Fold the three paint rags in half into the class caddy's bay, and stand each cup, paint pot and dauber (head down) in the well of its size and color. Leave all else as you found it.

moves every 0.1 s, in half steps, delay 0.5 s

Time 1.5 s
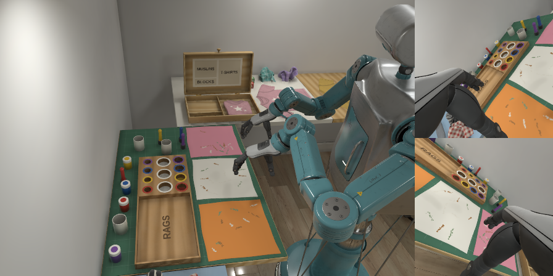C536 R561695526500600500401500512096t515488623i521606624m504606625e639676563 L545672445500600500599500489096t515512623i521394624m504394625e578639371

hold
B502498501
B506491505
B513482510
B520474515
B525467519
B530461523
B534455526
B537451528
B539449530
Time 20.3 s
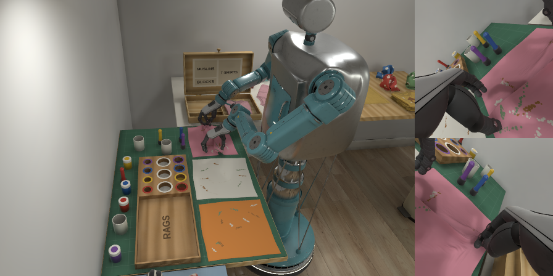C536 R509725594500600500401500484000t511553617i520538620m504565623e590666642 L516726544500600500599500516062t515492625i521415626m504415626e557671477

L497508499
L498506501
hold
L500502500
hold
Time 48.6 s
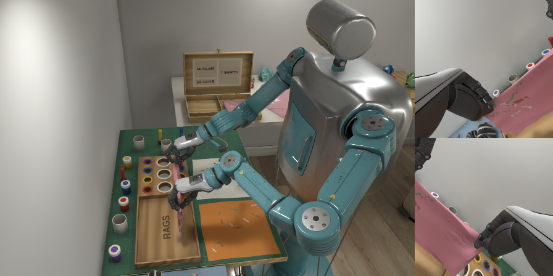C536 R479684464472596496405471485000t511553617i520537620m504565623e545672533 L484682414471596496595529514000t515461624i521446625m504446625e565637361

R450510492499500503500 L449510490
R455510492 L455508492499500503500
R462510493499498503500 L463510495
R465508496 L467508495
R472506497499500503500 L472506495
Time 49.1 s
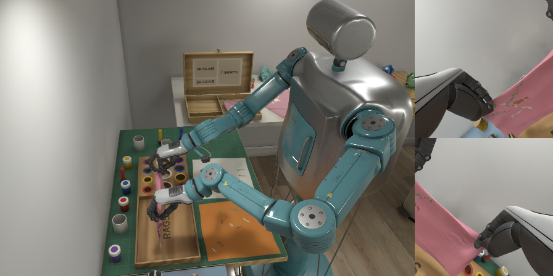C536 R464686456468595495406468486000t511553617i520537620m504565623e540666524 L470685406468595495594532514000t515461624i521446625m504446625e563637362

R477504497 L477504497499500503500
R483504497e489486496 L483504497
R488502499e487486501 L488504499
R494502501 L493502499
hold
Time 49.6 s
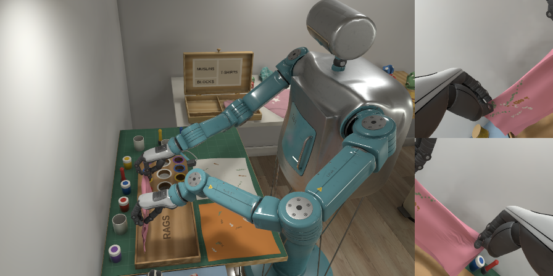C536 R453689454467594495407466485000t511553617i520537620m504565623e537661519 L459687404467594495593533514000t515461624i521446625m504446625e558637368

R500500500
hold
hold
hold
hold
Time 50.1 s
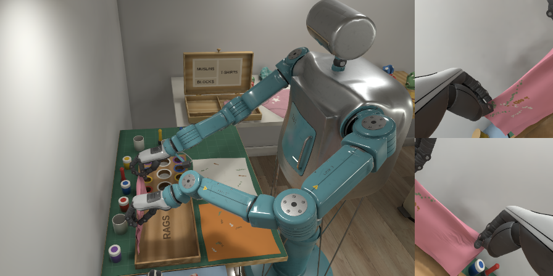C536 R450690454466594495407466486000t511553617i520537620m504565623e535658518 L455688403466594495593534514000t515461624i521446625m504446625e555638371

hold
hold
hold
hold
R500504500 L500504500
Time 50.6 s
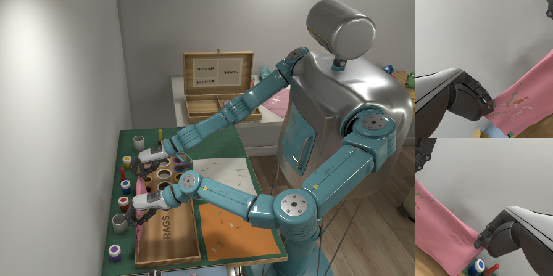C536 R450690454466594495407466485000t511553617i520537620m504565623e535658518 L455688404466594495593534514000t515461624i521446625m504446625e555638371

R502510499 L503510501
R504516500 L503516503
R504520500 L505520502
R507526501 L507524501
R509530500 L509528500
R512530501 L512530501
R514528502 L514528502
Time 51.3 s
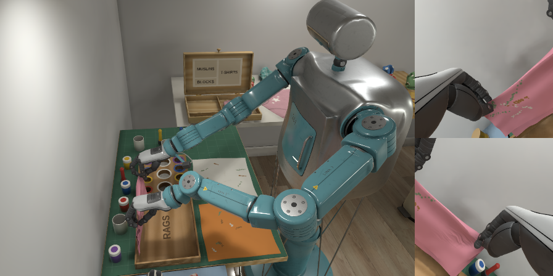C536 R450691454466594495407466486000t511553617i520537620m504565623e535659518 L455689403466594495593534514000t515461624i521446625m504446625e556639371

R517528503 L517528503e507510497
R519526504 L519526503
R521526504 L521526502
R521524504 L523526503
R521526504 L521524504
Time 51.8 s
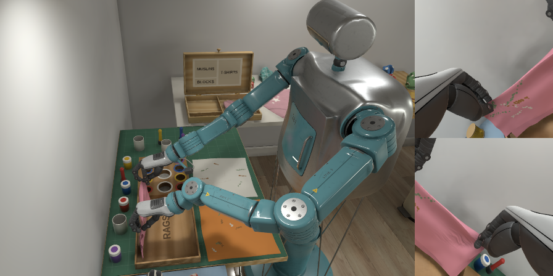C536 R452697454466594495407466485000t511553617i520537620m504565623e537661518 L457696404466594495593534514000t515461624i521446625m504446625e557642372

R521524504 L521524504
R521526504 L521526504
R523524503 L521526504
R523524503 L521524504
R521524504e509510511 L523524503
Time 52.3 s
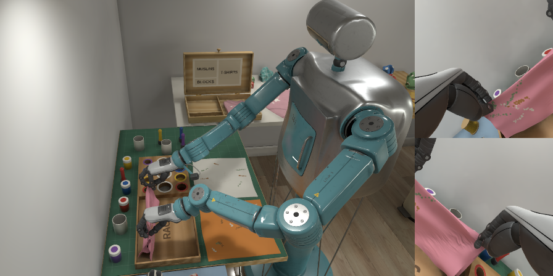C536 R457704455466594495407466485000t511553617i520537620m504565623e541666520 L463703405466594495593534514000t515461624i521446625m504446625e560646370

R521526504 L523524503
R521524504 L523524503
R524522505 L523522503
R526522504 L526522504e511506495
R526520504 L527522506
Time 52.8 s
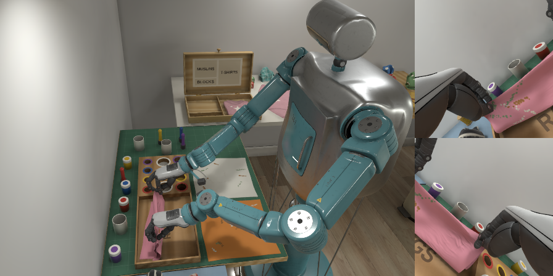C536 R463711456466594495407466485000t511553617i520537620m504565623e545670522 L468709406466594495593534514000t515461624i521446625m504446625e563650370

R526520504 L524520505
R527520506 L526520504
R526520504 L526518504
R526520504 L528518503
R526518504 L526518504
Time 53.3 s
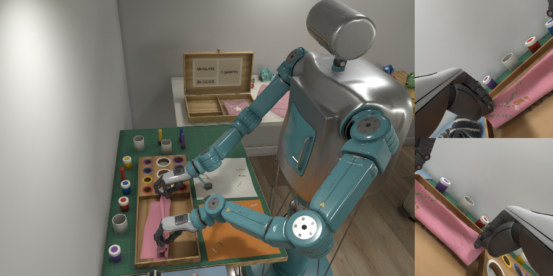C536 R469717457466594495407466485000t511553617i520537620m504565623e548673525 L475715406466594495593534514000t515461624i521446625m504446625e567653369

R526516504 L524518505
R521514504 L521516504
R517512503 L519512503
R514510502 L514510502
R512508501 L510506502
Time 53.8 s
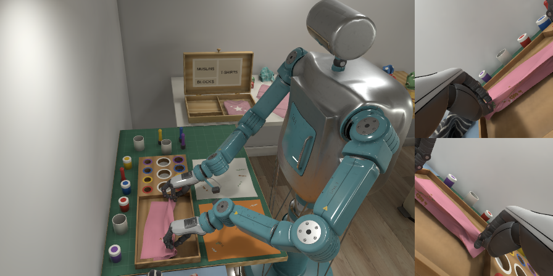C536 R476722458466594495407466485000t511553617i520537620m504565623e553677527 L482721407466594495593534514000t515461624i521446625m504446625e571656368

R507506501 L507506501
hold
L502502499
hold
hold
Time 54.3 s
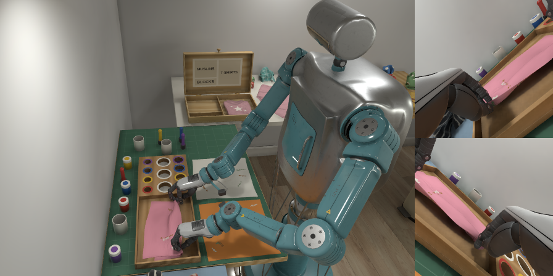C536 R482726459466594495407466485000t511553617i520537620m504565623e557679528 L487724408466594495593534514000t515461624i521446625m504446625e574658367

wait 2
R503500501501500497500 L502498499501500497500
R504500500500500496500 L504498500502500495500
R507498501501500493500 L507498501501500493500
R510496502502500490500 L508498503500500491500
R510496502501500488500 L508498503501500488500
R509496500501500488500 L507498501501500488500
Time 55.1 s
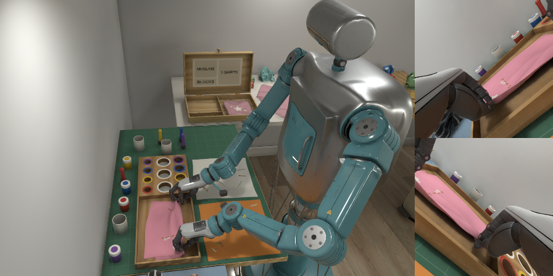C536 R482726459466594495407466485000t511553617i520537620m504565623e558680529 L488725409466594495593534514000t515461624i521446625m504446625e575658367

R507496501502500490500 L507498501502500490500
R506498499501500493500 L507498501501500493500
R504498500500500496500 L506498499501500493500e494488496
R504498500500500496500 Le492490497
hold
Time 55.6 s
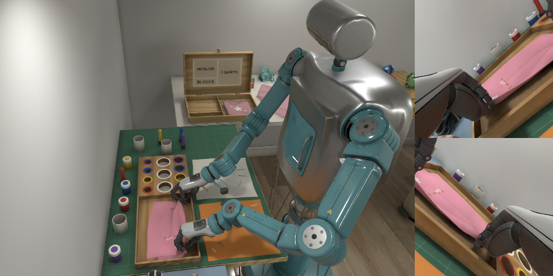C536 R485726459473596496405472485000t511553617i520537620m504565623e557679529 L490725409473596496595527514000t515461624i521446625m504446625e574657366

L501500502
hold
L500500500
hold
R500498500 L500498500
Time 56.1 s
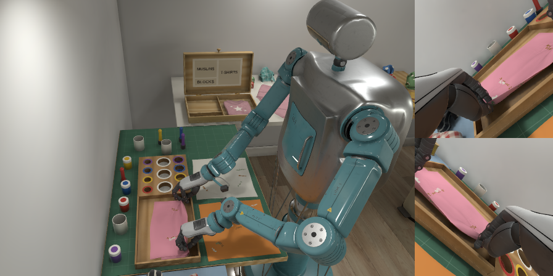C536 R487725459479598497404479485000t511553617i520537620m504565623e557679529 L492724409479598497597521515000t515461624i521446625m504446625e573654365

R498492501 L498492501499500498500
R496486500501500497500e487492501 L497484499
R495478498500500496500 L495478498501500497500
R495470498500500496500 L495472498502500495500
R496466500502500495500 L493466499502500495500
R493462499502500495500 L491462500500500496500
R493460499502500495500 L494460501499500494500
